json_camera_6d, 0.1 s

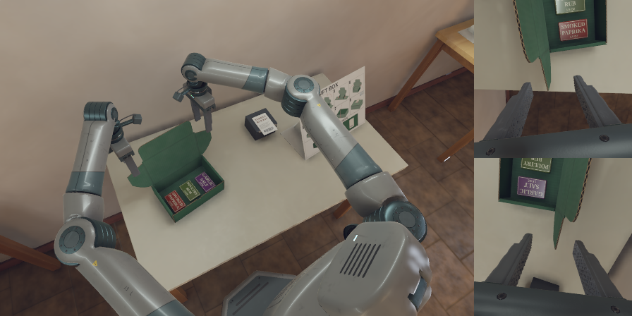R -132 -135 1102, 0 57 82, -64 -63 44, 64. L -371 28 992, 1 57 82, 63 64 -44, 64. Base. Camera 1149, 4 -52 -85
{"right": {"position": [-0.132, -0.135, 1.102], "rotation": [-0.772, 0.523, -0.361, -0.636, -0.631, 0.444], "gripper": 0.064}, "left": {"position": [-0.371, 0.028, 0.992], "rotation": [0.775, -0.524, 0.352, 0.632, 0.636, -0.443], "gripper": 0.064}, "base": [0.000, 0.000, 0.000]}

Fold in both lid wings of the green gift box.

{"right": {"position": [-0.133, -0.129, 1.112], "rotation": [-0.772, 0.523, -0.360, -0.635, -0.632, 0.444], "gripper": 0.064}, "left": {"position": [-0.371, 0.032, 1.002], "rotation": [0.775, -0.524, 0.352, 0.631, 0.636, -0.444], "gripper": 0.064}, "base": [0.000, 0.000, 0.000]}
